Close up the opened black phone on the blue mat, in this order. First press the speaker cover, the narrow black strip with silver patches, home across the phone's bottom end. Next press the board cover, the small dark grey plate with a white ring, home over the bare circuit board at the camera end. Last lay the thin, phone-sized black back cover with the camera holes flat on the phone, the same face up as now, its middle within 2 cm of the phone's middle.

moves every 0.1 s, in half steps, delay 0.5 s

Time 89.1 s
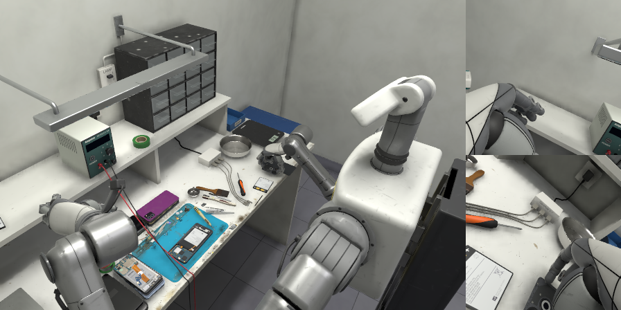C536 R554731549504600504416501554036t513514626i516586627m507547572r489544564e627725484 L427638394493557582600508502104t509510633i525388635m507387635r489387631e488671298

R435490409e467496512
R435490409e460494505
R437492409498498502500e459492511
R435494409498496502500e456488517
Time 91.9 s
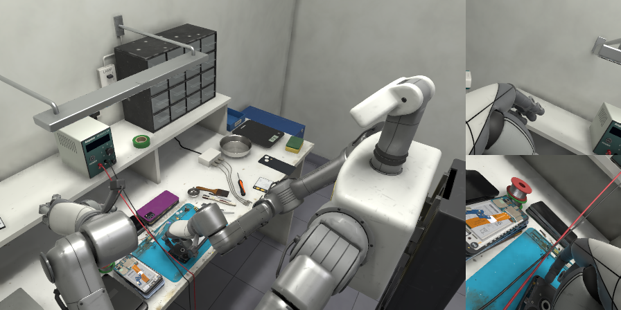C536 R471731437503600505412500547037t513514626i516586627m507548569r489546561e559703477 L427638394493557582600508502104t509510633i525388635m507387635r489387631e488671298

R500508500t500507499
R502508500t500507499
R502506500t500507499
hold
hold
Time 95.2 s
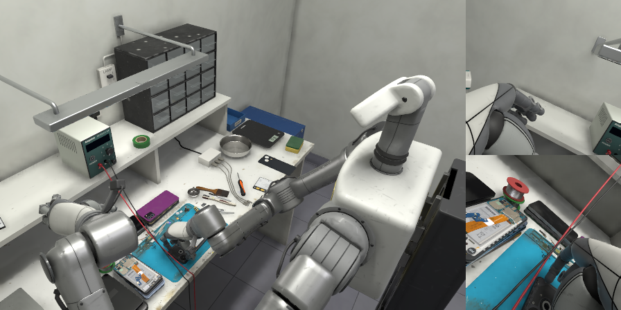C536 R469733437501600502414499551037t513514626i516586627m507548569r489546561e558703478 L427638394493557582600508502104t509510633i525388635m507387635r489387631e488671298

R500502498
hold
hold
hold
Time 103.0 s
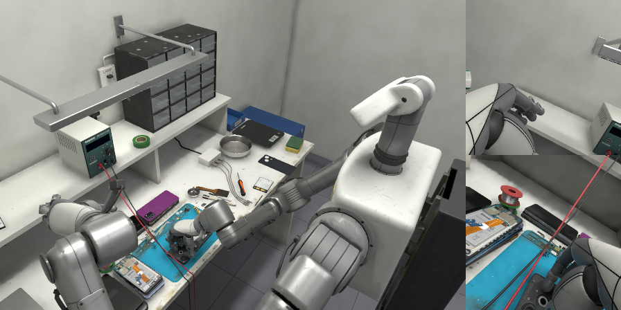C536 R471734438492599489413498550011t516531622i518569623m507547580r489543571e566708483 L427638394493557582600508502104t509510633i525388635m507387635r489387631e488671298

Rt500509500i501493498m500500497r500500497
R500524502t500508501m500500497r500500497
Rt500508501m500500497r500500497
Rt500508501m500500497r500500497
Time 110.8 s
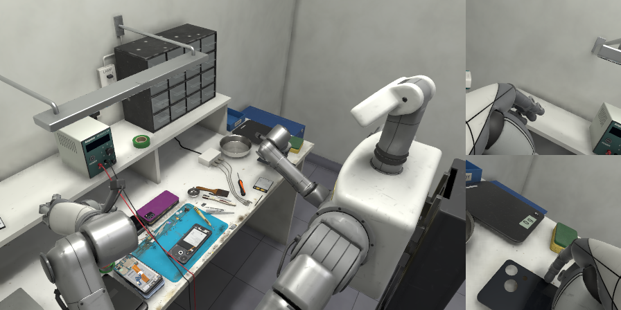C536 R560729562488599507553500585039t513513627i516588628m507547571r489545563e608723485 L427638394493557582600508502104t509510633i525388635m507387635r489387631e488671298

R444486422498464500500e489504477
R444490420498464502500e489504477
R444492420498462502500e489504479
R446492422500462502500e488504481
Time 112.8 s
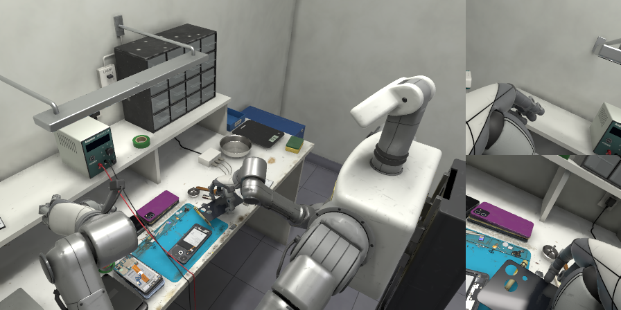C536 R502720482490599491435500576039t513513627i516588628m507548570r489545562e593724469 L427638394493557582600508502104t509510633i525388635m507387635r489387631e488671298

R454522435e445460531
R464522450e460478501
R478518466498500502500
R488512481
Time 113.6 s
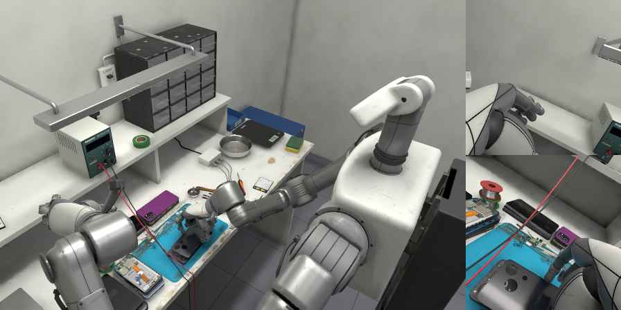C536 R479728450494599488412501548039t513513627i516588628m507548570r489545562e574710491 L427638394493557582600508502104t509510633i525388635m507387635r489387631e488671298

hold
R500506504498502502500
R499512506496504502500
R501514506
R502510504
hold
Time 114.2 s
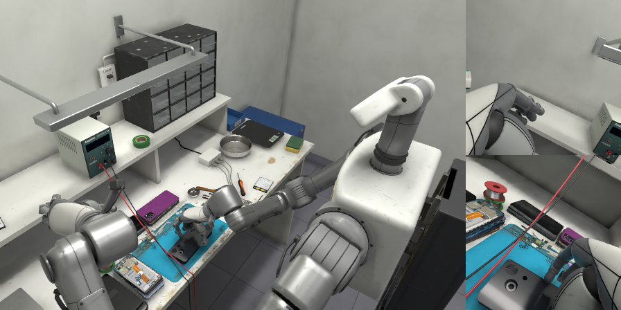C536 R478730448493599487412500548039t513513627i516588628m507548570r489545562e573710489 L427638394493557582600508502104t509510633i525388635m507387635r489387631e488671298

hold
R502498500r500501499
hold
hold
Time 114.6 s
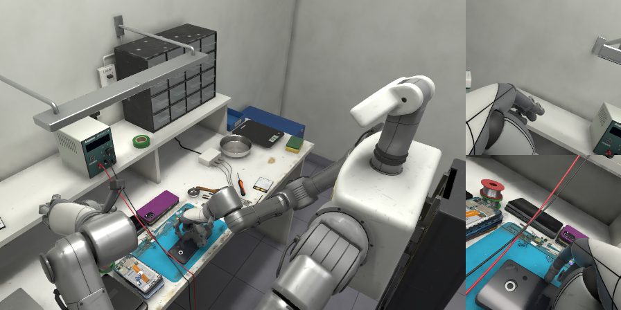C536 R477732449492599486413500550039t513513627i516588628m507548570r489545562e575711489 L427638394493557582600508502104t509510633i525388635m507387635r489387631e488671298

hold
Rt501504500i500496500
R502494500t500501500i500499500
R502490500t500499501i500501501
R502486500
R502478502i500502502
R504470502t499496504i500504504m500499504r500499504e487490508
R506458503500498504500t499495505i500504505m500500506r500499506e485480526
R513450506505494507500i500505504m500499508r500499506e485470544
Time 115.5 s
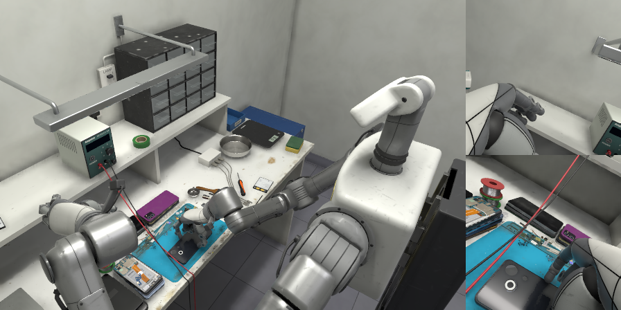C536 R477732449492599486413500550039t513513627i516588628m507548570r489546561e575711489 L427638394493557582600508502104t509510633i525388635m507387635r489387631e488671298

R526442515512490515500m500500506r500499505e502474552
R539440523517486522500m500500504r500499504e527494543
R550444532517484524500t500498501r500499503e547504543
R555450538517484524500m500500501
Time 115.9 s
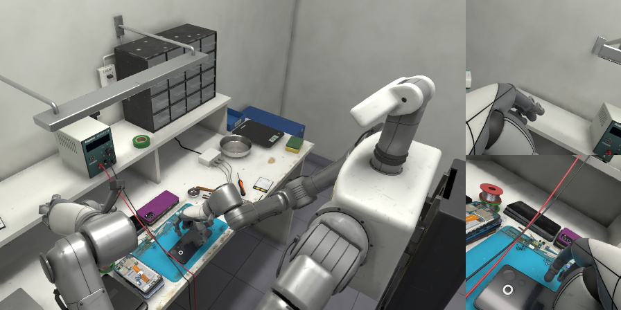C536 R477728449492599486413500550042t513511629i516591631m507548571r489546562e573710489 L427638394493557582600508502104t509510633i525388635m507387635r489387631e488671298

R560458543517484526500
R562466545519484526500
R564470547519484526500e586486564
R564474547517484524500e595480565
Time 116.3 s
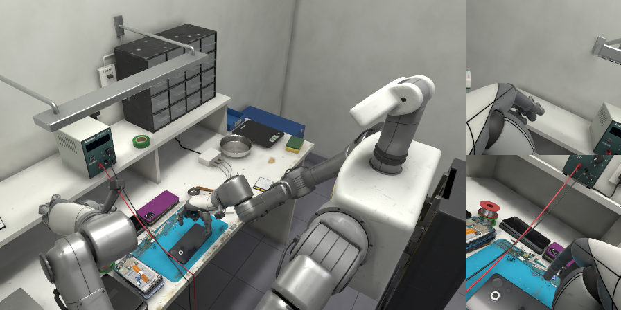C536 R481717452483598492411488543048t512507633i516596635m507547579r489544569e575706499 L427638394493557582600508502104t509510633i525388635m507387635r489387631e488671298

R566478548517484524500e608478559
R566480548519484524500e615474552
R557484539517486522500e604474542
R546490533512488519500
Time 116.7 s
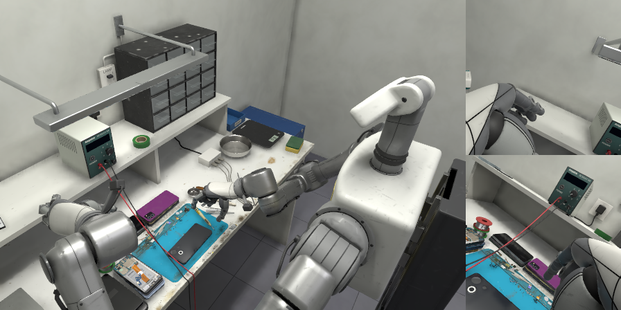C536 R492708461465594502411466530050t511505634i516596635m507547580r489543571e589706510 L427638394493557582600508502104t509510633i525388635m507387635r489387631e488671298

R533494524508492513500
R524496517505494507500
R513496510502496504500
R506498503502498502500
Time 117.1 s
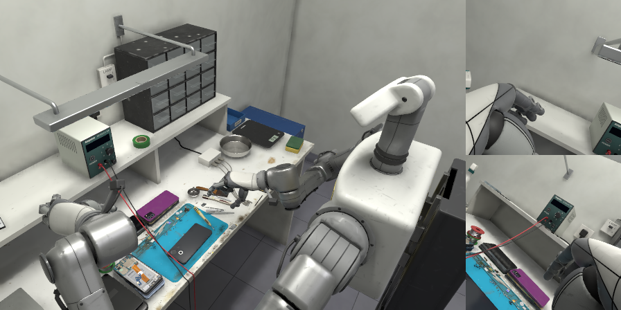C536 R505702471449585509416448514050t511505634i516596635m507547580r489543571e610701522 L427638394493557582600508502104t509510633i525388635m507387635r489387631e488671298

hold
R502500500
hold
hold
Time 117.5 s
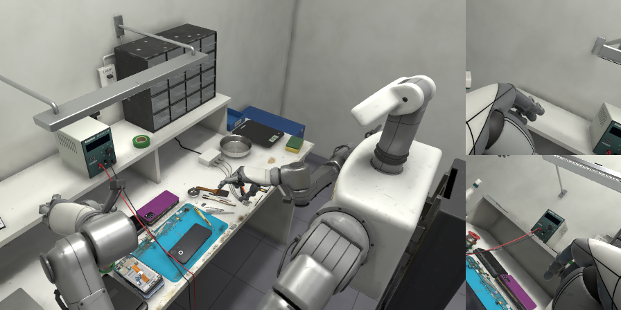C536 R512700476440579511421439505050t511505634i516596635m507547580r489543571e625697527 L427638394493557582600508502104t509510633i525388635m507387635r489387631e488671298

hold
hold
hold
hold
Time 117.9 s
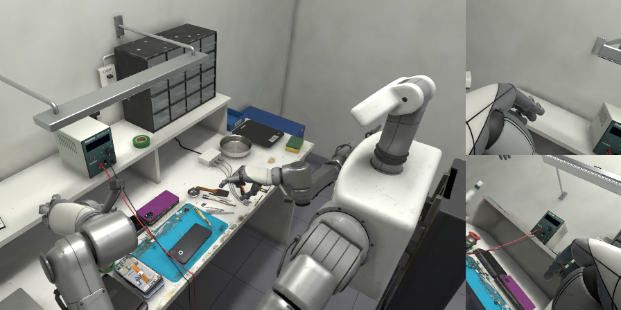C536 R512700477439579511421439504050t511505634i516596635m507547580r489543571e626697527 L427638394493557582600508502104t509510633i525388635m507387635r489387631e488671298

hold
hold
hold
hold
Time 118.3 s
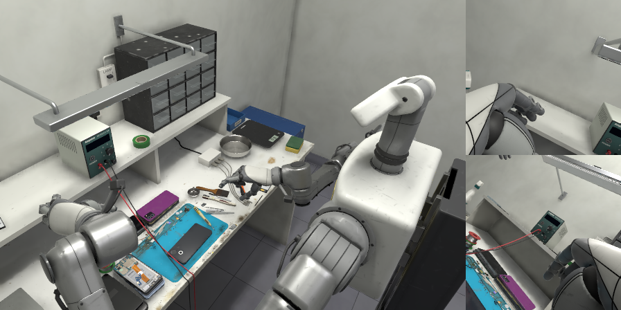C536 R512700477440579511421439504050t511505634i516596635m507547580r489543571e626697527 L427638394493557582600508502104t509510633i525388635m507387635r489387631e488671298

hold
hold
hold
hold
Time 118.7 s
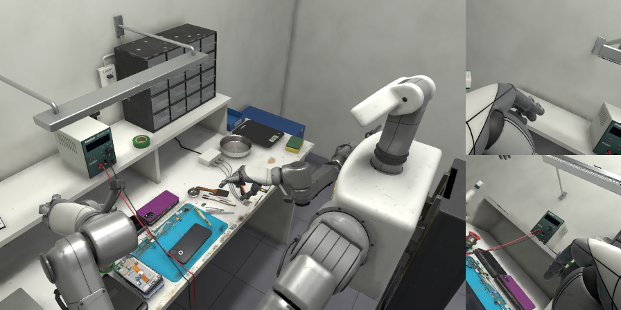C536 R512700477440579511421439504050t511505634i516596635m507547580r489543571e626697527 L427638394493557582600508502104t509510633i525388635m507387635r489387631e488671298

done
